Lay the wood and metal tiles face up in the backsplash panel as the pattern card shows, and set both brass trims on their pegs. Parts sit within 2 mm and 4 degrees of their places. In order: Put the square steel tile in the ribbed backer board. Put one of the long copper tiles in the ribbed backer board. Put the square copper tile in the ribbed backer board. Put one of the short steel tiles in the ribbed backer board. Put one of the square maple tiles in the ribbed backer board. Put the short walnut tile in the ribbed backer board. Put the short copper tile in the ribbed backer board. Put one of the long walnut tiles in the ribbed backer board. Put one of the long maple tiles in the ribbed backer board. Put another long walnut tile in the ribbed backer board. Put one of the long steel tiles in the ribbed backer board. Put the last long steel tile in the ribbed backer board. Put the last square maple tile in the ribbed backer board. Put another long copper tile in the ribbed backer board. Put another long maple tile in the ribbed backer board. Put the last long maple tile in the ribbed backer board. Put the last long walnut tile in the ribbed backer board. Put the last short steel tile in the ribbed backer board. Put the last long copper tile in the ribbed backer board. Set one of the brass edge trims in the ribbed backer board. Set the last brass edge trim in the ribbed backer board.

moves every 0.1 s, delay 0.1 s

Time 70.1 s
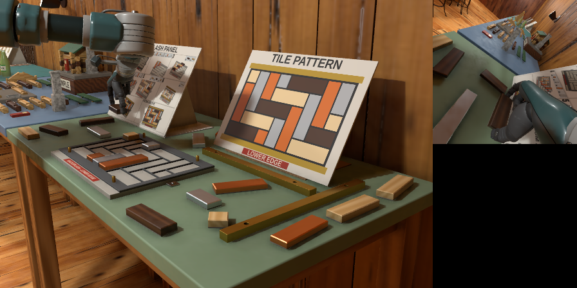C517 R418576609500600501446499584049t515502624i515587622m506545563r490542556l478542551e454512509

R515490449499498500500
R516497447
R516500447
R515500446499499500500
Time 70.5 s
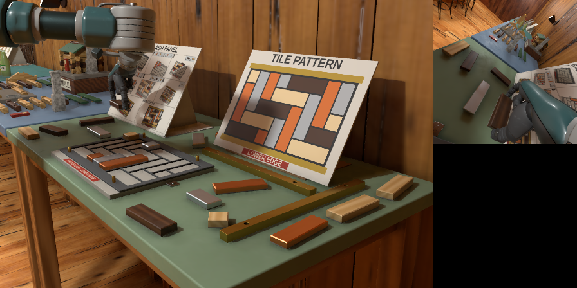C517 R425571588500600501444499583049t515502624i515587622m506545563r490543556l478542551e456511487

R515500446
R515500447
R516500447499499500500
R516500447
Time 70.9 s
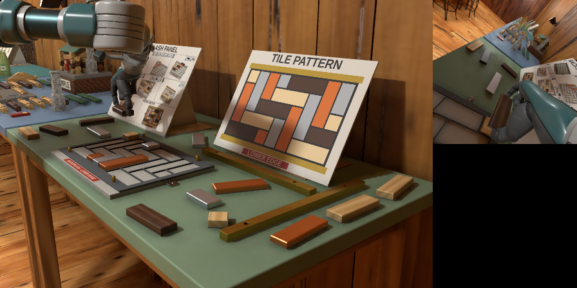C517 R432572567500600500443500582049t515502624i515587622m506545563r490543556l478542551e451508465

R516500447500498500500
R516500447
R515499446499499500500
R515500446499499500500
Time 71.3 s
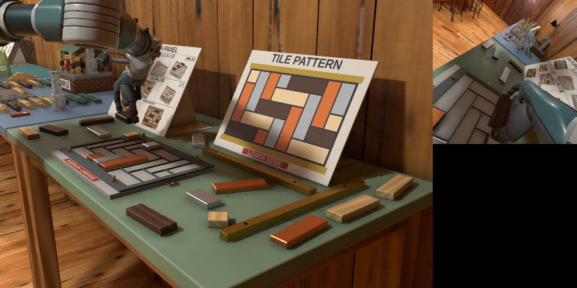C517 R440572545500600501442499581049t515502624i515587622m506545563r490543556l478542551e442503447

R516500447e473493465
R517500447499499500500e472496467
R516499447499499500500
R516499447499499500500t502520500
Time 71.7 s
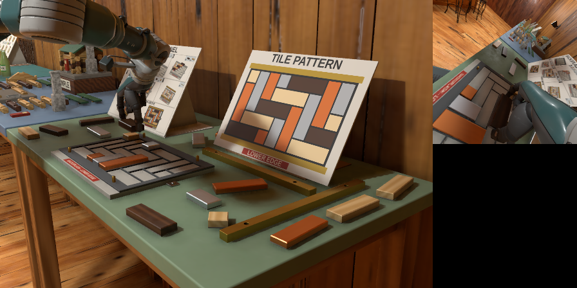C517 R447572523500600500440500580049t515502624i515587622m506545563r490543556l478542551e431500433

R516501447499499500500
R516504448
R515509450499499499500
R512518460
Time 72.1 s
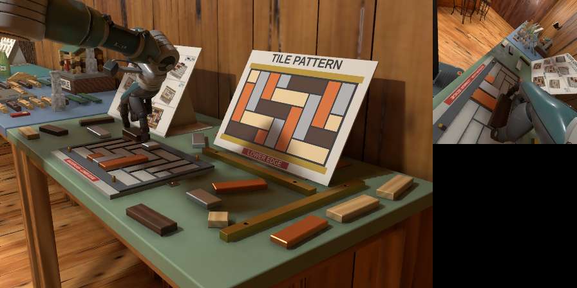C517 R454573502500600500440500580049t516502624i515587622m506545563r490543556l478542551e421498425

R509524472499499500500
R505523486499499500500
R502518494
R499512499
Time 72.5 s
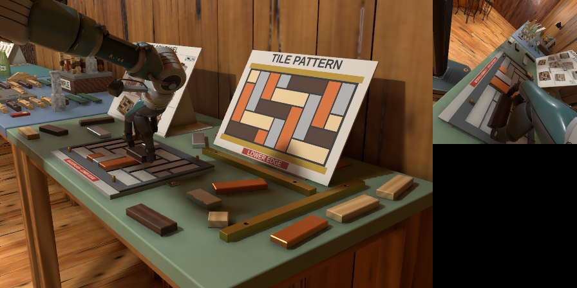C517 R457581491500600499438501579049t516502624i515587622m506545563r490543556l478542551e421499425

R499506500
R499502501
hold
hold
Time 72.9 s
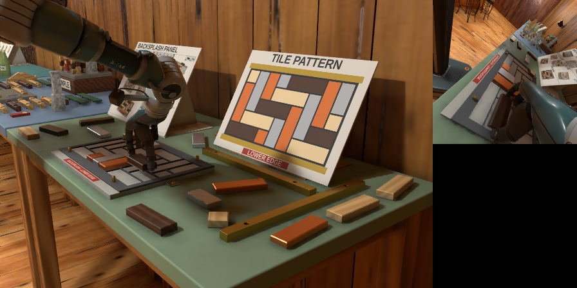C517 R457584491501600499438501579049t516502624i515587622m506545563r490543556l478542551e422499425

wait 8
R499502502499499498500
R499504503499499497500
R499505504499499497500
R499506503499500498500t500520499
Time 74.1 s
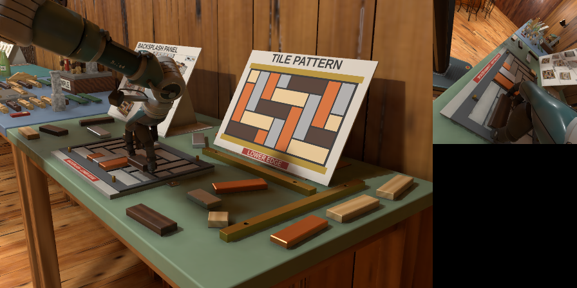C517 R458585492503600498438504578049t516502624i515587622m506545563r490543556l478542551e422499425

R498508502
R499510501
R499509500
R499506500500500499500
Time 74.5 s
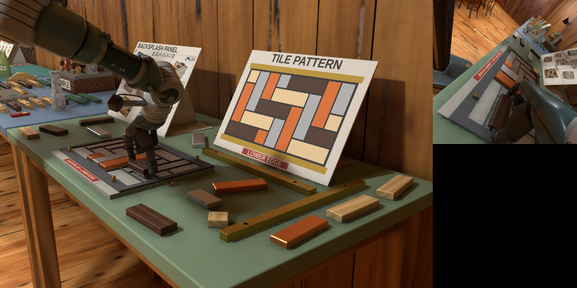C517 R457589492504600497438505578049t515502624i515587622m506545563r490543556l478542551e423500426

R499504500
R499502501t501515500i501487499
R499501501t500505500i500496500
Rt501500500i500501501
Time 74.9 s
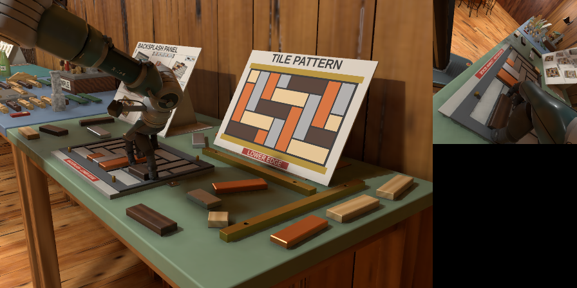C517 R458590492505600497438505578050t516501624i515587622m506545563r490543556l478542551e424500426

Rt500499501i500502503
Rt500499500i500502503
Rt499499500i500502502
Rt499497500i500506501m500500502r500499501l500499501
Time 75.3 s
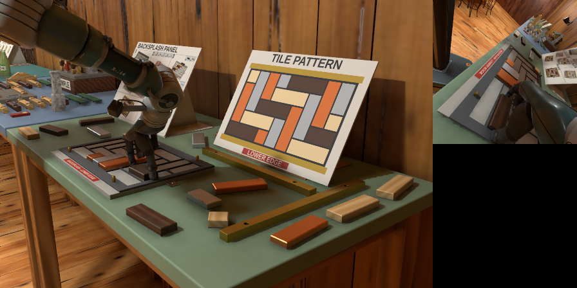C517 R457590492505600497438505578053t516499624i515589625m506545563r490543556l478542551e423500426

Ri500507500m500499505r500499502l500500503
R499501501499500500500t500499500i500507500m500500506r500498506l501498505
Rt500502500i500505499m500500506r500499504l500499503
Rm500500505r500499507l501498505
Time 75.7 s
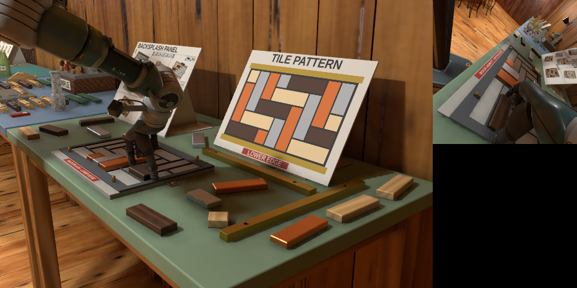C517 R457590492504600497438505578059t515497624i515596625m506544568r490541560l478540555e424500426

Ri500502500m500499505r500499505
Rr500499503
Ri500500501r500500502l500500501
Ri500499500r500500501l500500501
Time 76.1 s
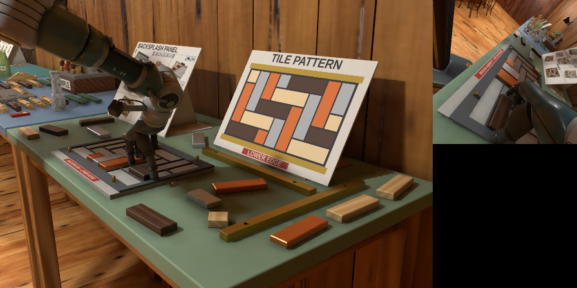C517 R457590492505600497438505578058t515498624i515598625m506544574r490540565l479539559e424500427

R499499500i500498500
R499491500
R500480502500502499500t500498500i501500500
R502469509501505499500i500501500
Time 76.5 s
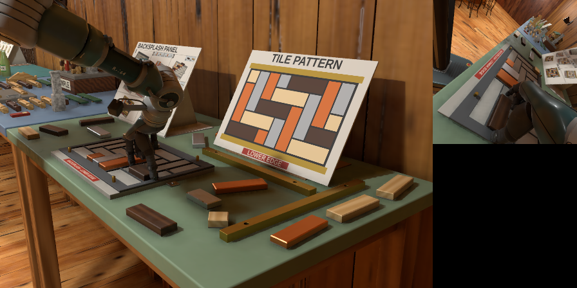C517 R458588492505600497438505578057t515498624i515596626m506543574r490540566l479539560e422499426

R506464517502509499500e494499496
R512469530502512499500e505501503
R517478541502513498500e516503512
R520489550502513498500e525505519
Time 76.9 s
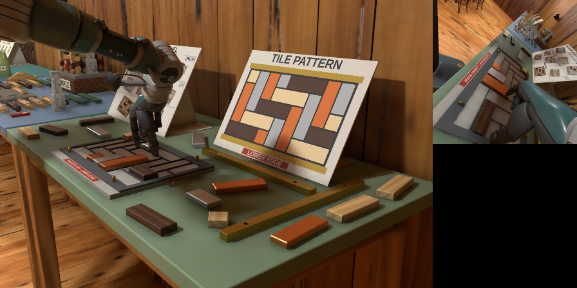C517 R461575501506600499449504586060t515496624i515598625m506543574r490540566l479539560e423498426

R521497551502513498500
R522497552502513498500
R520500551502513498500
R520499551502513497500
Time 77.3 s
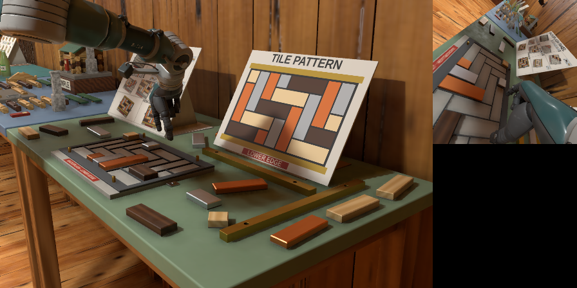C517 R470573521508600500466503594059t515496624i515598625m506543574r490540566l479539560e435501437

R520500551502513496500
R521499551502513496500
R520500551502513497500
R520499551501513497500
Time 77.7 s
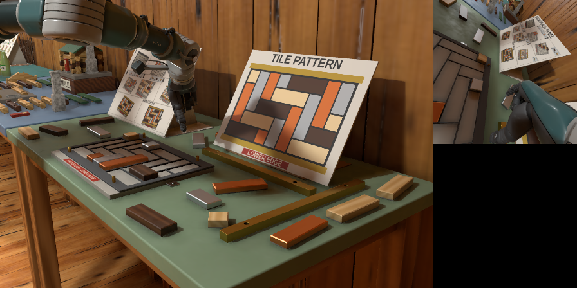C517 R479574542512599500483502599059t515496624i515598625m506543574r490540566l479539560e445503450

R520499551501513496500
R521499550501513496500
R521500550501513496500
R521500550501513496500
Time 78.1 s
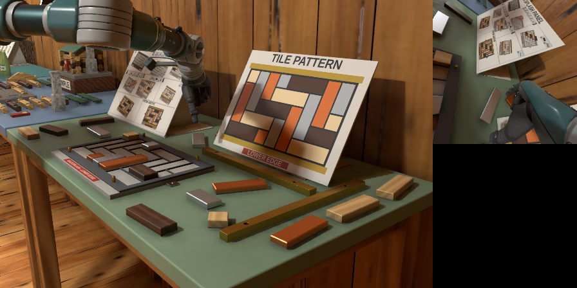C517 R487574563515599499502501600059t515496624i515598625m506543574r490540566l479539560e452508468

R522500549501513496500
R528500545501513496500
R532503539500512497500e506507551
R527513528500508497500e503507542
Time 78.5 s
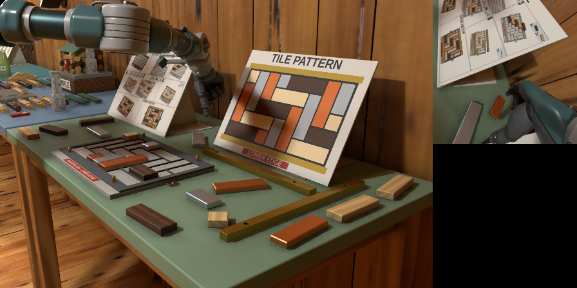C517 R498574583519598497520499598059t515496624i515598625m506543574r490540566l479539560e456511487

R519523516
R510525505
R504519500
R499511499
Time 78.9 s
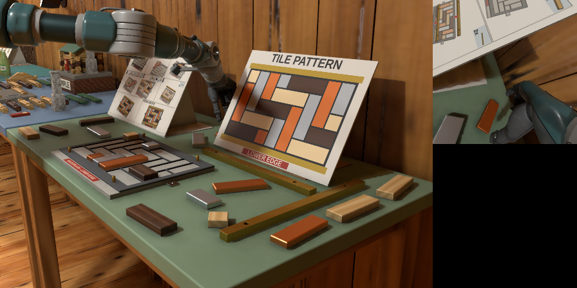C517 R505583590520598496524499597059t515496624i515598625m506544574r490540566l479539560e455515496

R498506499
hold
hold
hold
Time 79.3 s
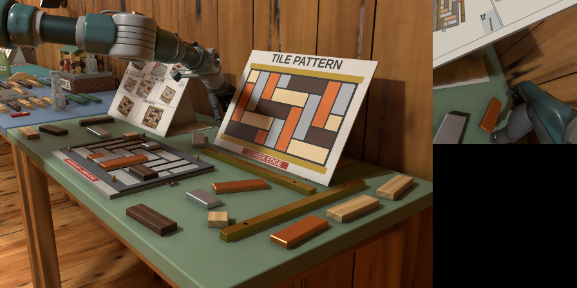C517 R505585590521598496524499597059t515496624i515598625m506544574r490540566l479539560e455515496

hold
hold
R498499499
R497499498
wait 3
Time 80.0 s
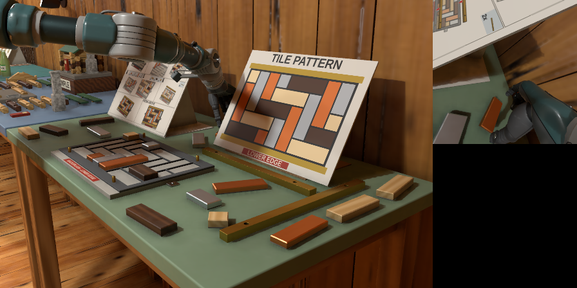C517 R505585589521598496524499597059t515496624i515598625m506544574r490540566l479539560e455515495

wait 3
R498505499
R497512499
R497516498
R497515499
R498512499
